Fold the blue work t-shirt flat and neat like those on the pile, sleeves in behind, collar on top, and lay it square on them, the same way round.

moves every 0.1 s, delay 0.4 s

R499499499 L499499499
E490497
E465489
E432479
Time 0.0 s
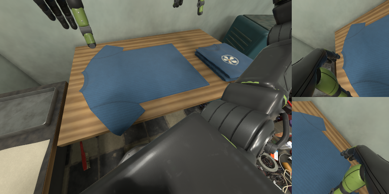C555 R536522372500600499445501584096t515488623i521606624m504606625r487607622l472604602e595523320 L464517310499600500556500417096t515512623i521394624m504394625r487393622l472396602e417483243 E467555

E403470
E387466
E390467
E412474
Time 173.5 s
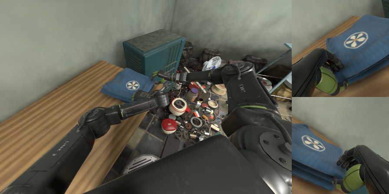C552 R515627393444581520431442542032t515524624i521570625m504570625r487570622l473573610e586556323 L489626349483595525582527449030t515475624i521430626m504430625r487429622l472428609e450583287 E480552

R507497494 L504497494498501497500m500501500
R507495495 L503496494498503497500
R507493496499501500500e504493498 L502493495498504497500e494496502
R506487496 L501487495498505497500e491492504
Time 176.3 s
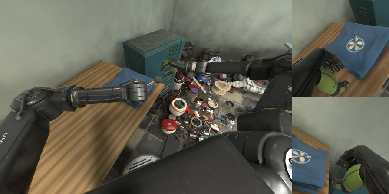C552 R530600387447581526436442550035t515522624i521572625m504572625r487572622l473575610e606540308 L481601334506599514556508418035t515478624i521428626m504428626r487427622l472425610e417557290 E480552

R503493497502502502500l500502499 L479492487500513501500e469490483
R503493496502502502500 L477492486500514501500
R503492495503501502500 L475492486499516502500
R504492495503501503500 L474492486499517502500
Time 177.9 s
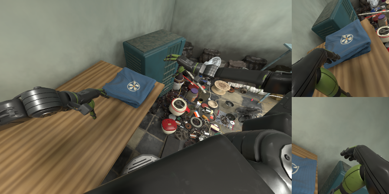C552 R537589383440568542450427547096t515488623i521605624m504606626r487606622l472605602e616546296 L442594315506600507470509405096t515512623i521396625m504393625r487393622l472396602e370547242 E480552

R502495497502501502500 L481499495501512501500
R502495497502501502500 L483499495500510501500
R502496497501501501500 L485499496500509501500
R501496498501501501500 L488500497500507501500
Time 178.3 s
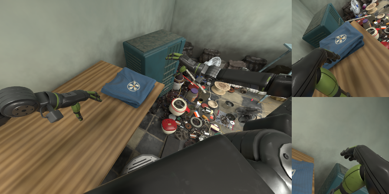C552 R538586382438564545453424545096t515488623i521605624m504606626r487606622l472605602e618547293 L431594312506600506449508414096t515512623i521396625m504393625r487393622l472396602e367547230 E480552

R500497498 L493500498500504500500
hold
hold
hold
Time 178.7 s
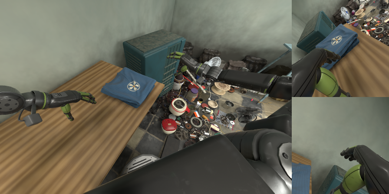C552 R539585381437562547456422544096t515488623i521605624m504606626r487606622l472605602e619547291 L423594311506600506436509424096t515512623i521396625m504393625r487393622l472396602e366547225 E480552

hold
hold
R500499500
hold
R500499499
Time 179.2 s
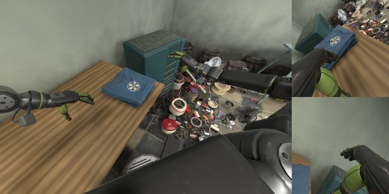C552 R539584381437561548457421544096t515488623i521605624m504606626r487606622l472605602e619548291 L421594311506600506433509426096t515512623i521396625m504393625r487393622l472396602e366548224 E480552

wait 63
L498501502500499500500
L496504507
L494506511500498499500
L494508514500497499500
L493511517500496499500
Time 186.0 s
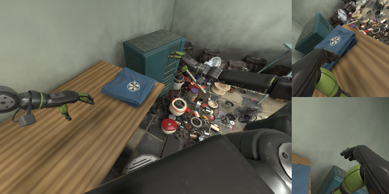C552 R540584381437561548457421544096t515488623i521605624m504606626r487606622l472605602e619547291 L421594311506600506433509426096t515512623i521396625m504393625r487393622l472396602e366548224 E480552

L492513518500496499500e502502513
L492515520500496499500e503502516
L492518522500495499500
L493521522500495499500
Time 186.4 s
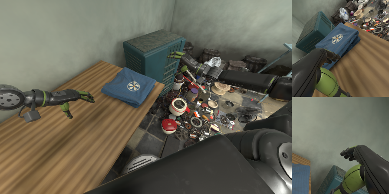C552 R540584381437561548457421544096t515488623i521605624m504606626r487606622l472605602e619547291 L419596315507600506436509424096t515512623i521396625m504393625r487393622l472396602e367549227 E480552

L493522522500495499500
L493523523500495499500
L494524523500495499500
L495524522501496499500
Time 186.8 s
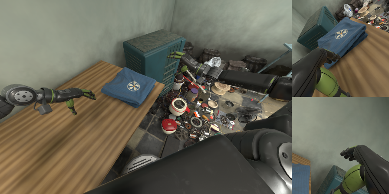C552 R540584381437561548457421544096t515488623i521605624m504606626r487606622l472605602e619547291 L416603325508600506441509420096t515512623i521396625m504393625r487393622l472396602e368551234 E480552

L495524521501496500500
L496524519
L497524517
L498522515500500500500
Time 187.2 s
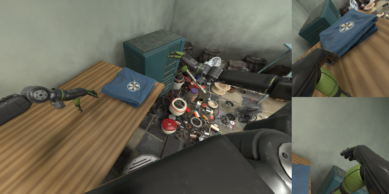C552 R540584381437561548457421544096t515488623i521605624m504606626r487606622l472605602e619547291 L413614335510599506447510415096t515512623i521396625m504393625r487393622l472396602e371556242 E480552

L499520513e511511516
L499517510e509508512
L499513508
L499508503
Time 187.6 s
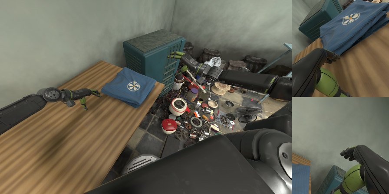C552 R540584381437561548457421544096t515488623i521605624m504606626r487606622l472605602e619547291 L411624344510599506450510414096t515512623i521396625m504393625r487393622l472396602e375562250 E480552

L500501500
hold
hold
L499499499
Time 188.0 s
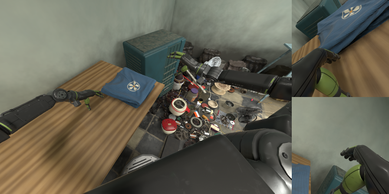C552 R540584381437561548457421544096t515488623i521605624m504606626r487606622l472605602e619548291 L411632349510599506450510414096t515512623i521396625m504393625r487393622l472396602e379566255 E480552

hold
hold
hold
hold
hold
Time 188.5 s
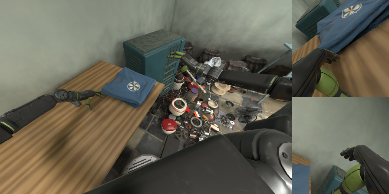C552 R540584381437561548457421544096t515488623i521605624m504606626r487606622l472605602e619547291 L411633350509599506450510414096t515512623i521396625m504393625r487393622l472396602e379567256 E480552

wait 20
L500499499
L501500500
L501500502
L501501503
L502501504
L503500504501500499500
L503499504
L502500503
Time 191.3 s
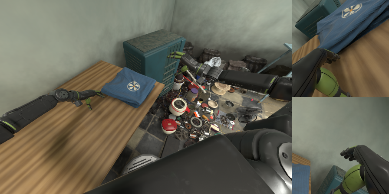C552 R540584381437561548457421544096t515488623i521605624m504606626r487606622l472605602e619547291 L411633351509599506450510414096t515512623i521396625m504393625r487393622l472396602e379567256 E480552

L502500503
L502499504
L503499504
L503499504
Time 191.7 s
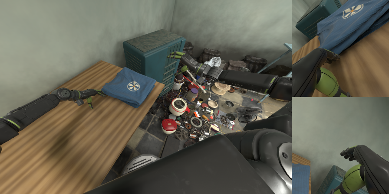C552 R540584381437561548457421544096t515488623i521605624m504606626r487606622l472605602e619547291 L413634353510599507451511414096t515512623i521396625m504393625r487393622l472396602e381568258 E480552

L502499504
L502498504
L503498504
L503498504
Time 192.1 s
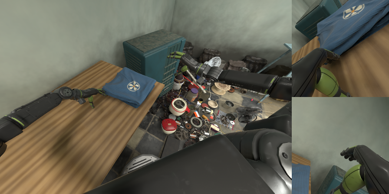C552 R540584381437561548457421544096t515488623i521605624m504606626r487606622l472605602e619547291 L414634355510599507451511414096t515512623i521396625m504393625r487393622l472396602e382568260 E480552

L502499503
L502498504
L502498504
L503498504
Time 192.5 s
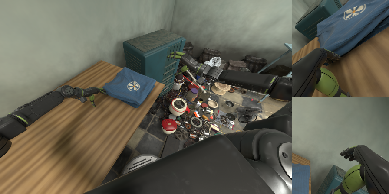C552 R540584381437561548457421544096t515488623i521605624m504606626r487606622l472605602e619547291 L415634357510599507450511414096t515512623i521396625m504393625r487393622l472396602e384569262 E480552

L503498504
L503497504
L503497503i501497499
L502498502
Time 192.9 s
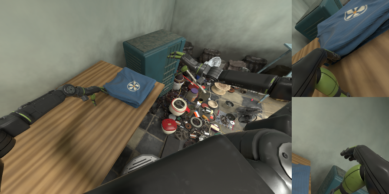C552 R540584381437561548457421544096t515488623i521605624m504606626r487606622l472605602e619547291 L416634359510599507451511414096t515512623i521396625m504394625r487393622l472396602e385569264 E480552

Li501496499
L500499500
hold
hold
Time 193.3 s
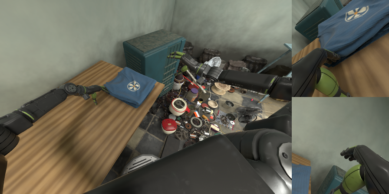C552 R540584381437561548457421544096t515488623i521605624m504606626r487606622l472605602e619547291 L417633361510599507451511414096t515512623i521395625m504394625r487393622l472396602e387569266 E480552

Li500499500
hold
hold
hold
hold
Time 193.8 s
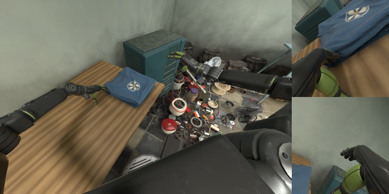C552 R540584381437561548457421544096t515488623i521605624m504606626r487606622l472605602e619547291 L417633362510599507451511414096t515512623i521393624m504394625r487393622l472396602e387569266 E480552

Lm500499500
hold
Li500499500
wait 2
L498498497
L496498495
L495499494
L495499492i500501500
L495499491
L494498490m500501500
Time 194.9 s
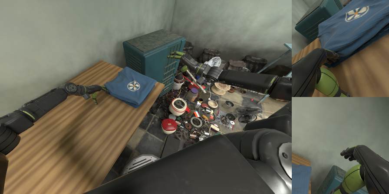C552 R540584381437561548457421544096t515488623i521605624m504606626r487606622l472605602e619547290 L417633361510599507451511414096t515512623i521394624m504394625r487393622l472396602e387569266 E480552

L493498488
L493498486499500501500
L493498484e491493490
L494496484e490491488
